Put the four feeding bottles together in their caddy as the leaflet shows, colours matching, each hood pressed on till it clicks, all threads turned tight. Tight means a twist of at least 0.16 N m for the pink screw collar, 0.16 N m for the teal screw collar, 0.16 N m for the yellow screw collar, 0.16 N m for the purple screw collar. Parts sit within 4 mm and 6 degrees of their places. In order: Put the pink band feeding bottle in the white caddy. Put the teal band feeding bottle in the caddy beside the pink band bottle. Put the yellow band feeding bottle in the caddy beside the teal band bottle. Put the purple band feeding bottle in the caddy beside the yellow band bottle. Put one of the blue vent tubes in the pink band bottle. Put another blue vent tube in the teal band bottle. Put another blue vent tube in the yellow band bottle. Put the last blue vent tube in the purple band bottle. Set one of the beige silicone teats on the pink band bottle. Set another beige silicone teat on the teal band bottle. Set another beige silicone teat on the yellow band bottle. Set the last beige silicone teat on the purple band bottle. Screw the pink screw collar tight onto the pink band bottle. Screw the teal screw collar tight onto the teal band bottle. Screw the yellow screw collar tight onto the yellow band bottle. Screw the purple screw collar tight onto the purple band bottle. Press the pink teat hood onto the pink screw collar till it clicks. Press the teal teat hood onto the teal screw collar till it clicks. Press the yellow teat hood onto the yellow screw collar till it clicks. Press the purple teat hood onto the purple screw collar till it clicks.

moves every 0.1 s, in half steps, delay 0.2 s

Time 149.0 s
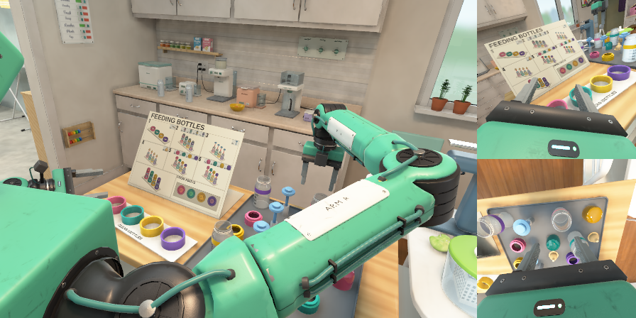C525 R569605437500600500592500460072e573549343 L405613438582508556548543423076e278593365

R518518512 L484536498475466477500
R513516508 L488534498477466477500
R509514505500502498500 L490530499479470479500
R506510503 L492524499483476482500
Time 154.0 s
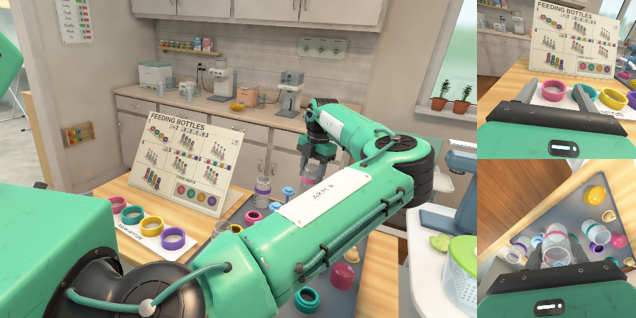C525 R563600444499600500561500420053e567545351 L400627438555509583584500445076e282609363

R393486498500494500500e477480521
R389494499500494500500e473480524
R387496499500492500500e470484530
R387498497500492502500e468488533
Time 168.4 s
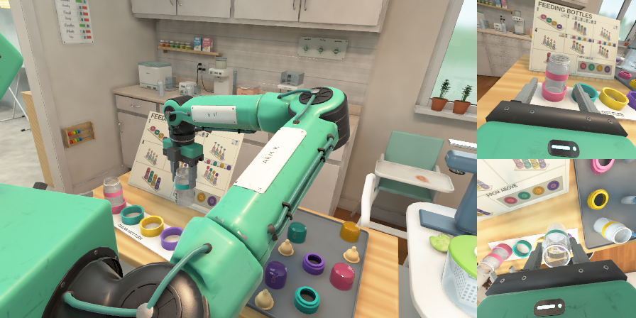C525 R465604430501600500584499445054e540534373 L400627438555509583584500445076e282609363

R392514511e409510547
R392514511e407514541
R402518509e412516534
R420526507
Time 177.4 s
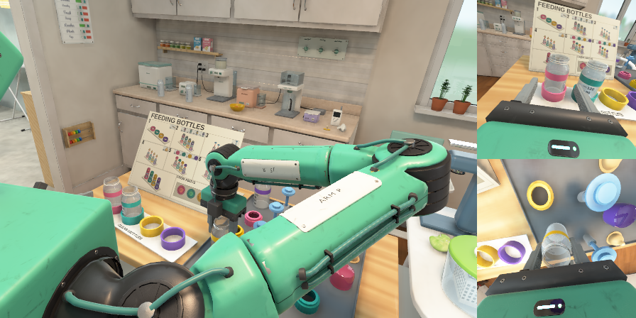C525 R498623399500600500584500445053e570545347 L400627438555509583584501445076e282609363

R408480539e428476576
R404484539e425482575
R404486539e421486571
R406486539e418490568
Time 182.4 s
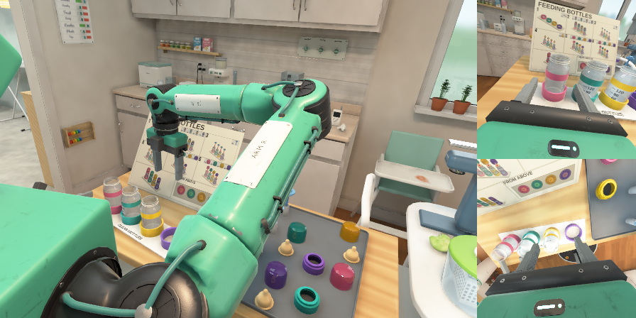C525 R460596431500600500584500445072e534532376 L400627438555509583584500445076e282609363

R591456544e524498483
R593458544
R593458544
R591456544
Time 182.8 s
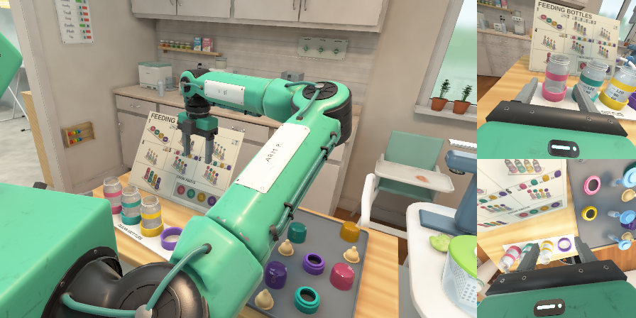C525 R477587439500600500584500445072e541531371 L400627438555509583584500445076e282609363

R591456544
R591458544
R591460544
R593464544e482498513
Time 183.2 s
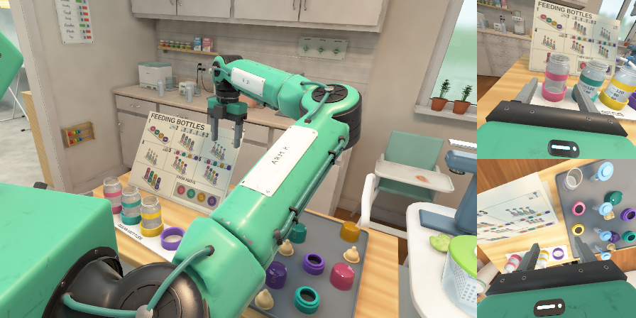C525 R499577450500600499584500446072e544532370 L400627438555509583584500445076e282609363

R586490541
R576530536
R561568530
R547590522
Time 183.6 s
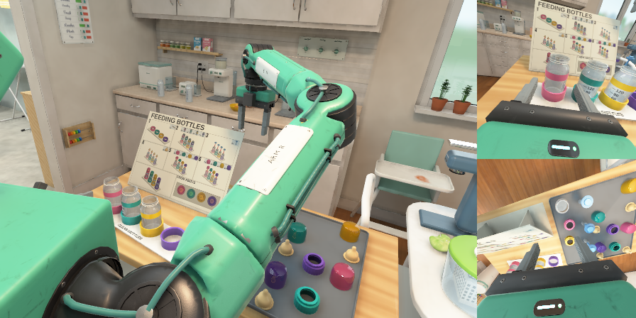C525 R517571459499600499584500445072e542532371 L400627438555509583584500445076e282609363

R532600514
R519604507
R510598503
R506586499e508536503
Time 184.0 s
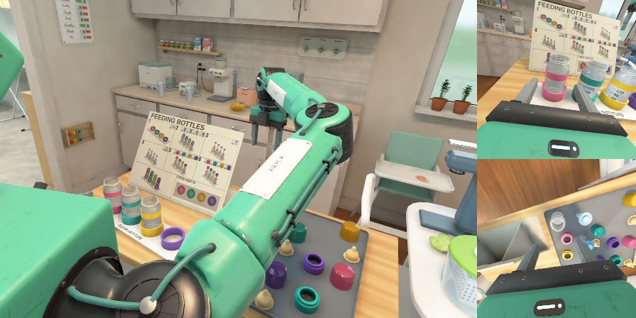C525 R529586465500600499584500445072e544542374 L400627438555509583584500445076e282609363

R502564498
R499542496
R499522496
R500508498
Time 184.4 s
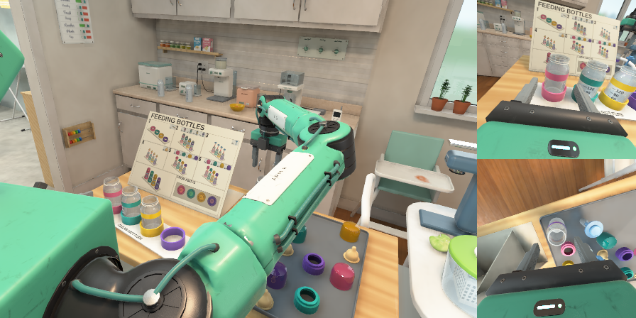C525 R531608466500600499584500445072e547550375 L400627438555509583584500445076e282609363

R500502498
hold
hold
hold
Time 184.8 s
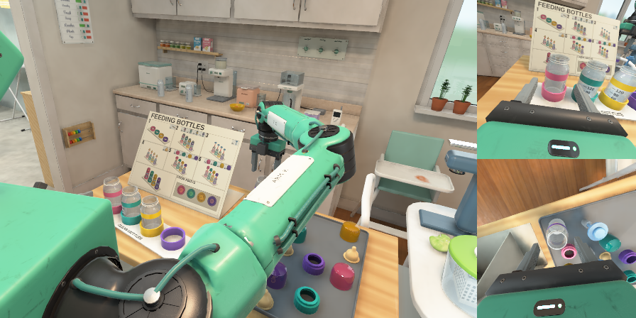C525 R531611466500600500584500445072e547551375 L400627438555509583584500445076e282609363

R501514496
R503534494
R501554494
R499562496
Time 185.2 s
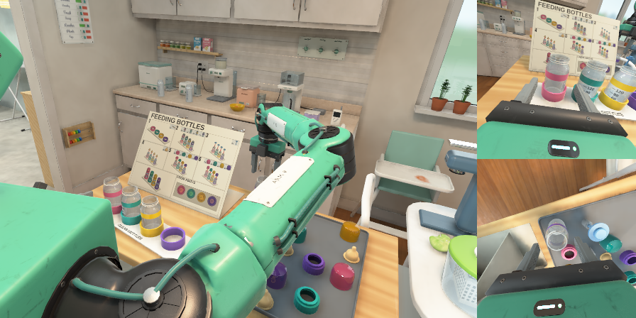C525 R531614466500600500584500445072e548552375 L400627438555509583584500445076e282609363

R500554498
R500534498
R500514498
hold
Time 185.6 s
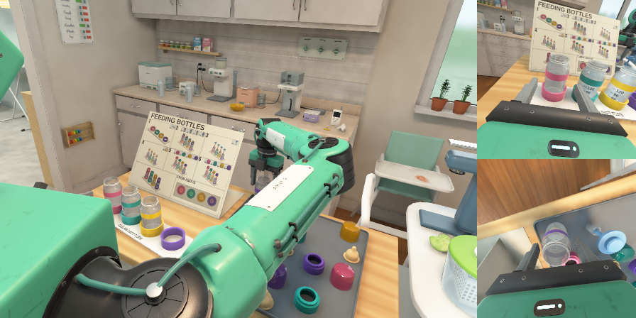C525 R531626466500600499584500445072e549558375 L400627438555509583584500445076e282609363

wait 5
R497498496
hold
R500498498
hold
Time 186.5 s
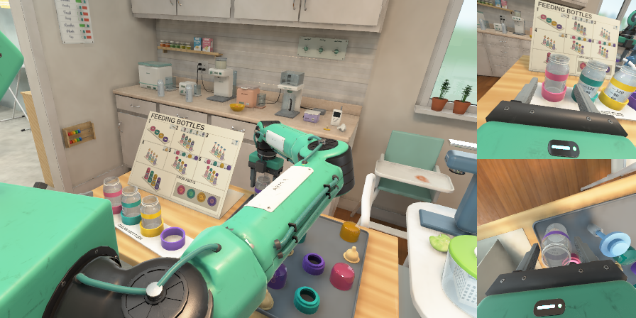C525 R531627466500600500584500445072e549559375 L400627438555509583584500445076e282609363

hold
R500498498500500500460
R500498498500500500460
R499498496500500500460
R499498496502500500490
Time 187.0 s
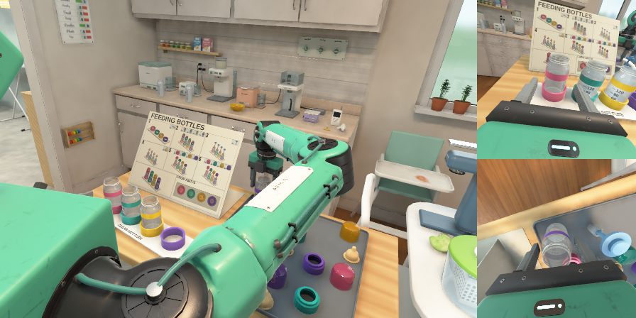C525 R531627466500600500584500445062e548559375 L400627438555509583584500445076e282609363

R502496498500500500490
R502482498500500502490
R500462498500500502490
R500430498
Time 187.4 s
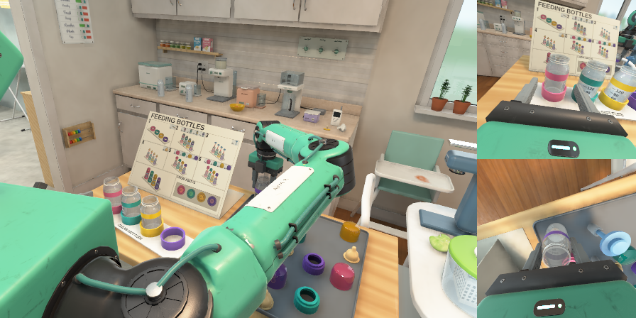C525 R531627466500600500584500445055e549559375 L400627438555509583584500445076e282609363

R497404496e488456500
R497390494500500498500e484448500
R495386495e480450501
R493386493
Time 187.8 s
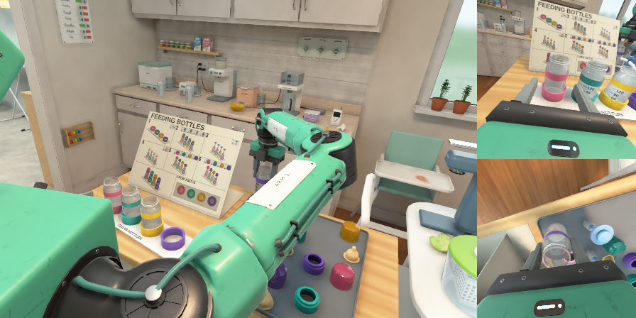C525 R531614466499600500584501445055e548552374 L400627438555509583584500445076e282609363

R486392486
R465416466
R440446448
R424474434
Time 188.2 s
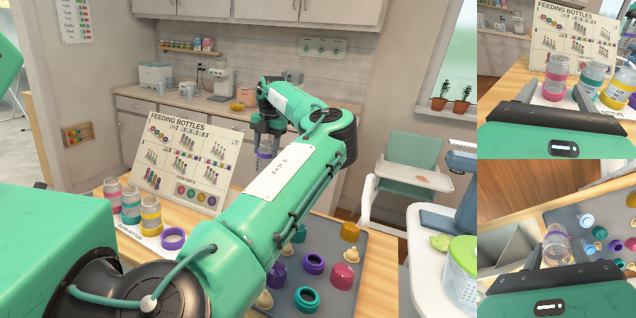C525 R529590464500600500584500445055e546541373 L400627438555509583584500445076e282609363

R417492426e517480476
R413508427e513484480
R415522427e510492486
R418536428
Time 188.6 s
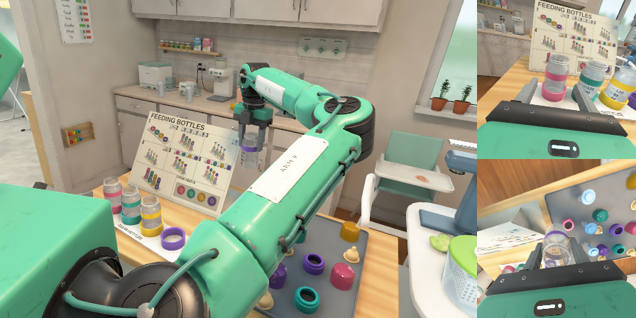C525 R516582454501600500584499445055e550535366 L400627438555509583584500445076e282609363

R420546430
R422550432
R422552432
R422552432e488504514
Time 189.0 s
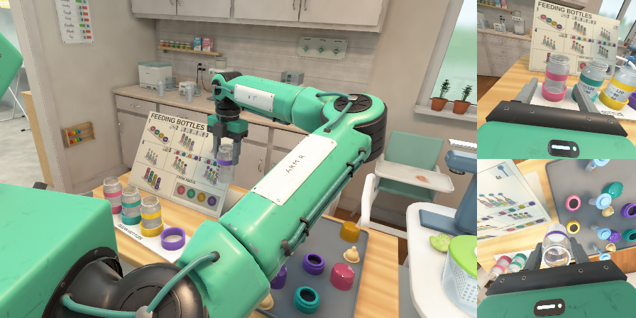C525 R498588439501600500584499445055e552534364 L400627438555509583584500445076e282609363

R422550432e482500517
R422548432e479502521
R424550434e472506528
R438550444
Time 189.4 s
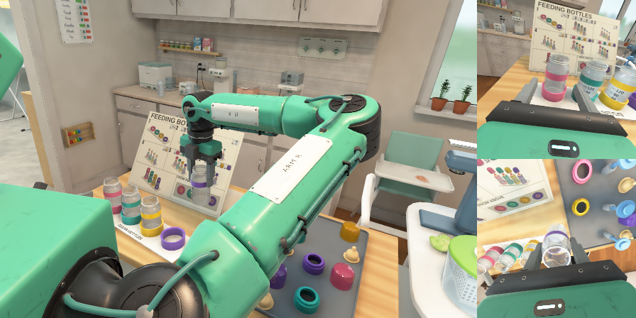C525 R479601423501600500584499445055e550535366 L400627438555509583584500445076e282609363

R454550458
R472542473
R488528485
R497514494
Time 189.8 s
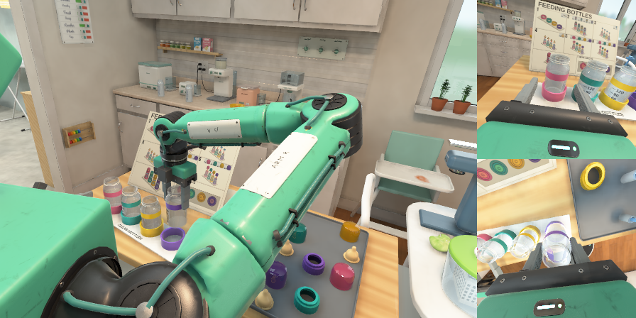C525 R465612412501600500584499445055e545536371 L400627438555509583584500445076e282609363

hold
hold
R502498498
hold
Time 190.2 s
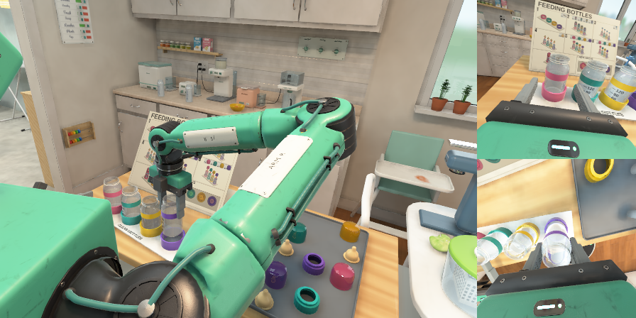C525 R463616411501600500584499445055e544538373 L400627438555509583584500445076e282609363

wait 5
R502512498
R502524498
R499532496
R499534496
R502532498e495512509
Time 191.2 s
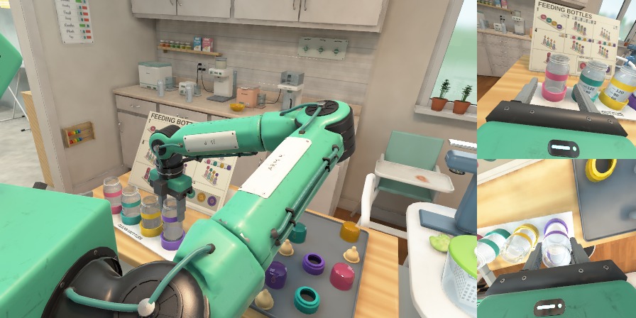C525 R463620411501600500584499445055e544540373 L400627438555509583584500445076e282609363

R502524498
R500514498
R499508496
hold
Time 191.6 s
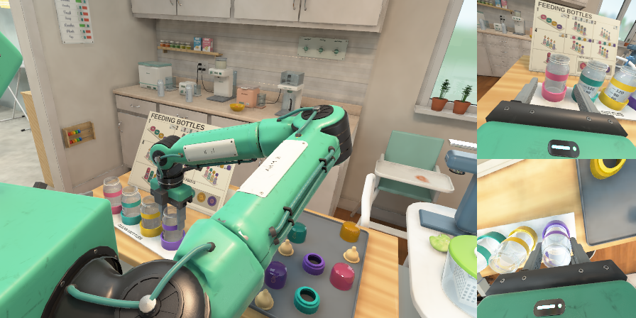C525 R463626411501600500584499445055e543542375 L400627438555509583584500445076e282609363

hold
R502502498500500500517
hold
hold
hold
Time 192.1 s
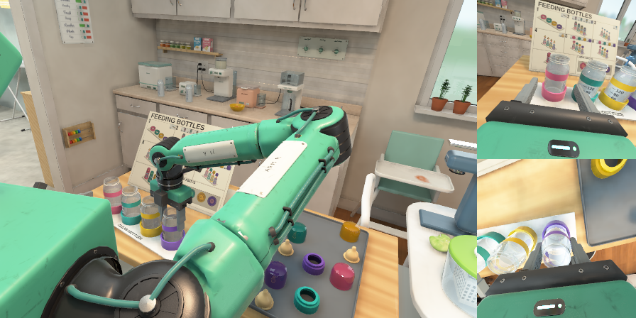C525 R463627411501600500584499445058e543543375 L400627438555509583584500445076e282609363

R501490496
R501476496
R502452498
R504428497
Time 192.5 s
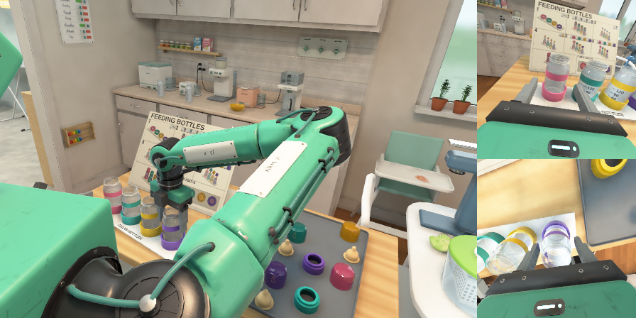C525 R463626411501600500584499445072e543543375 L400627438555509583584500445076e282609363

R513414492
R526414482e523462463
R546436469e540472450
R569470456e560496439
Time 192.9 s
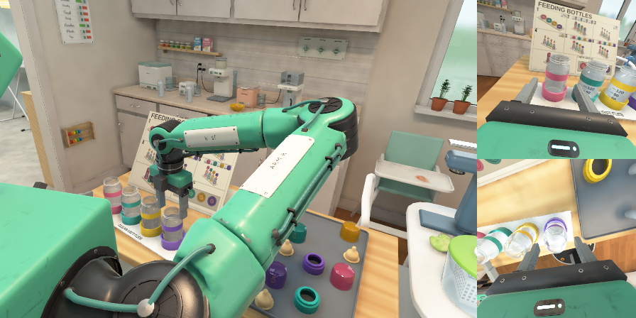C525 R464613410501600500584499445072e545537371 L400627438555509583584500445076e282609363

R586496448e573514431
R589506445e575522425
R589508445e570526420
R588508446e567530414
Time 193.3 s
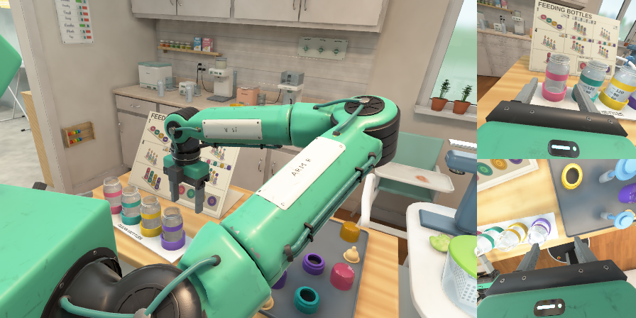C525 R477605402501600500584500445072e558534358 L400627438555509583584500445076e282609363

R586506446e563532411
R586508446e558540407
R578512449e549542413
R565516459e536538426
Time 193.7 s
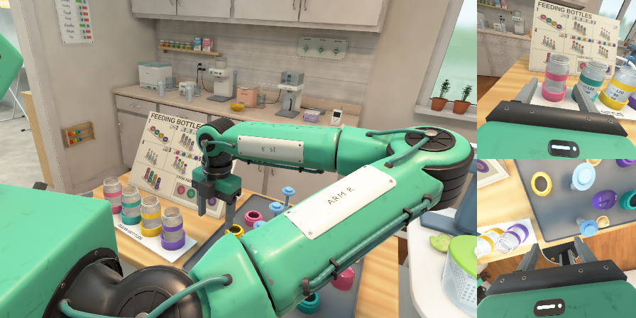C525 R496607390500600500584500445072e573541338 L400627438555509583584500445076e282609363

R547516471
R528518482
R513512490
R503504495
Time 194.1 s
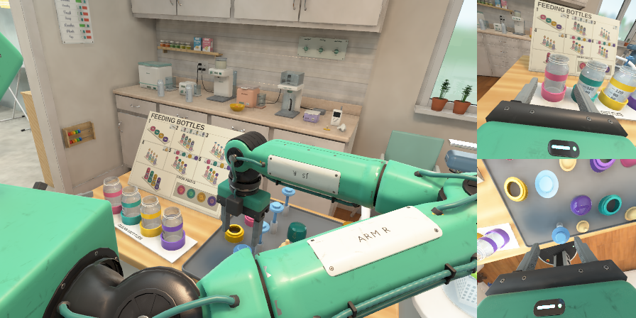C525 R510610381500600500584500445072e581549322 L400626437555509583584501445076e282609363

R500500498
hold
hold
hold
hold
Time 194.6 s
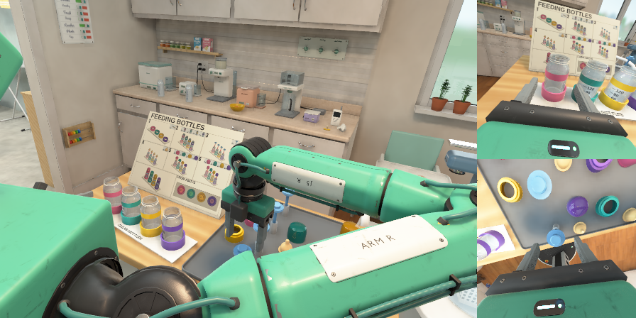C525 R512612380501600500584499445072e582551320 L400627438555509583584500445076e282609363

hold
hold
R498498498
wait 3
R500512498500500500468
R498526498
R497528496
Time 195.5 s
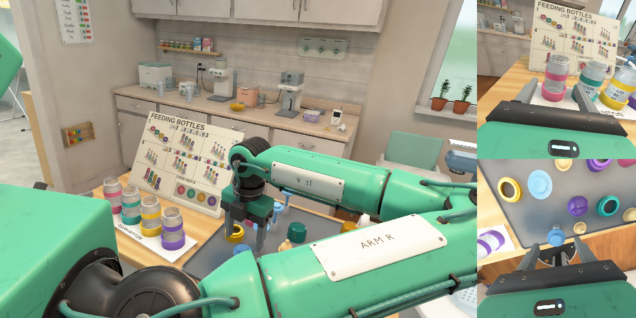C525 R512612380501600500584499445072e582551320 L400627438555509583584500445076e282609363

R497524496
R500514498
R500504498
hold
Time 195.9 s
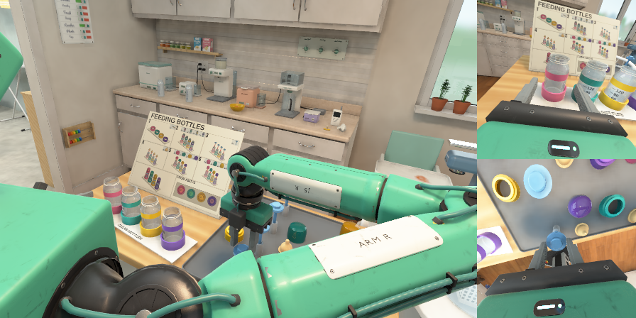C525 R512618380501600499584499445040e582553321 L400627438555509583584500445076e282609363

hold
hold
R500498498500500500496
hold
R500498498500500500496
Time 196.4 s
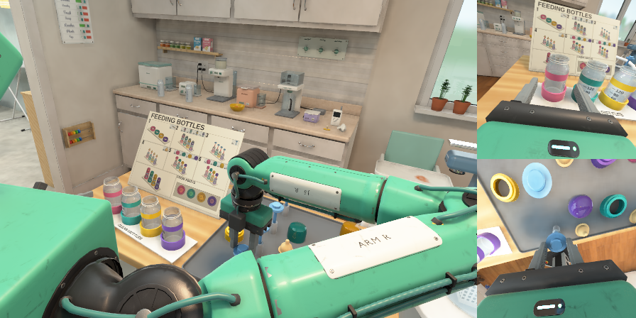C525 R512618380501600500584499445039e582553321 L400627438555509583584500445076e282609363

hold
R500498498500500500496
hold
R500500498500500500496
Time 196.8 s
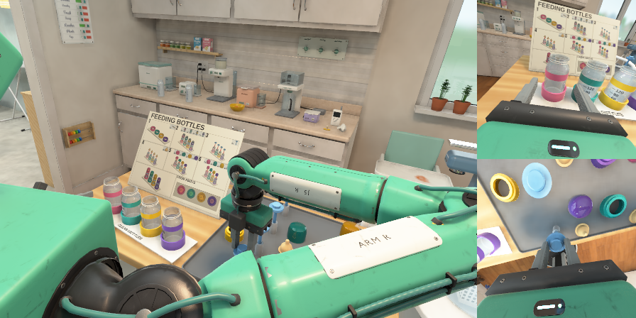C525 R512618380501600499584499445028e582553321 L400627438555509583584500445076e282609363

hold
R498500498500500500496
hold
R500490498500500500496
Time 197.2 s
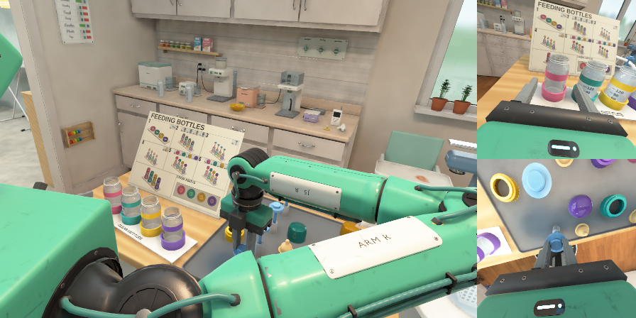C525 R512618380501600499584499445025e582553321 L400627438555509583584500445076e282609363

R500474498
R500446498502500500505e499482492
R500418498e495470493
R487406506500502500500e487458510
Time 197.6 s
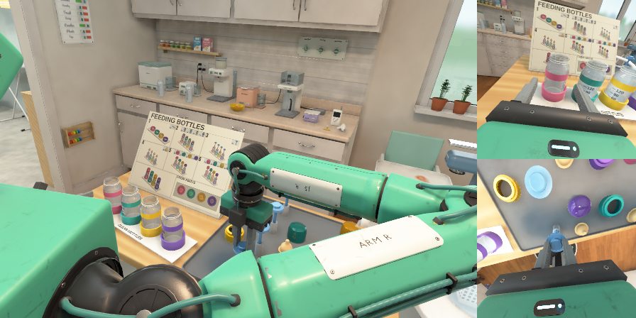C525 R512616380501600499584499445024e582552321 L400627438555509583584500445076e282609363

R464414521e475448540
R440432536e461440568
R420456549e449440588
R409472555e438446597
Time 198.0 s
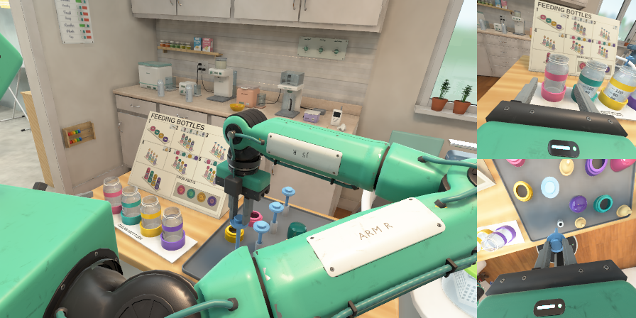C525 R507596383500600500583499445024e579544323 L400627437555509583584501445076e282609363

R407478557e432452596
R407476555e428458591
R407478555e423464585
R407480557e420472579
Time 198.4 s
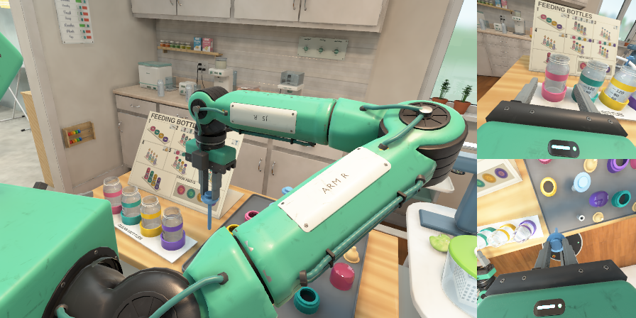C525 R488590396501600499583499445024e566532343 L400627438555509583584500445076e282609363

R407484559e415478576
R407488557e413484572
R407492557e410490569
R407494557e408494563
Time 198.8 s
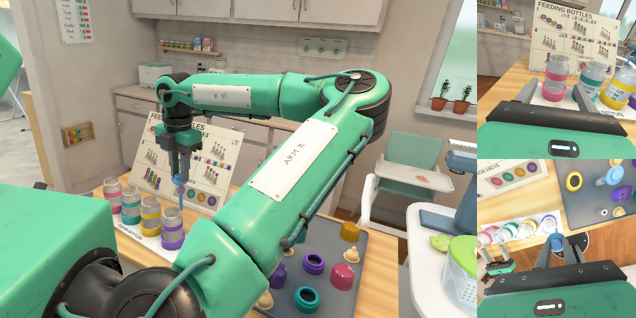C525 R467586409501600499583499445024e549524360 L400627438555509583584500445076e282609363

R407494559e405498559
R407494559e403504556
R409494559e402508550
R409494557e399512544
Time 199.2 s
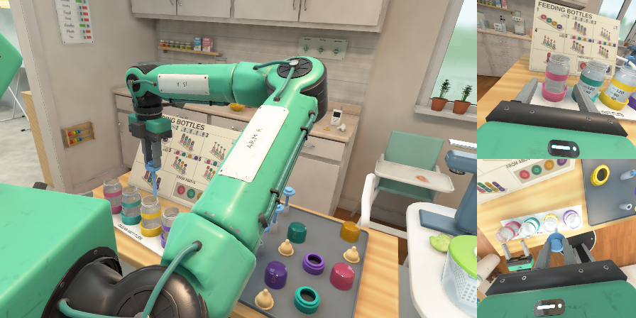C525 R447584422501600499583499445024e529522374 L400627438555509583584500445076e282609363

R409492559e394514539
R409492559
R409494559
R416500554
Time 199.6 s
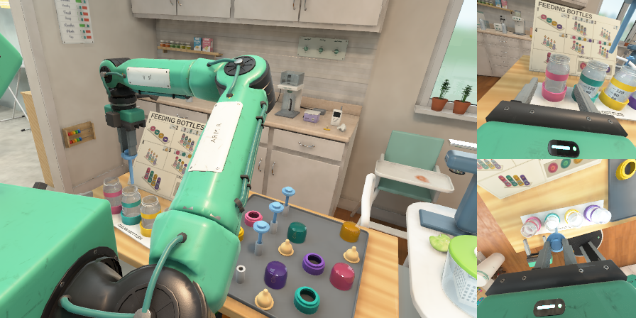C525 R429583433501600499583499445024e507524384 L400627438555509583584500445076e282609363

R430510546
R452518533
R476522519
R495518507
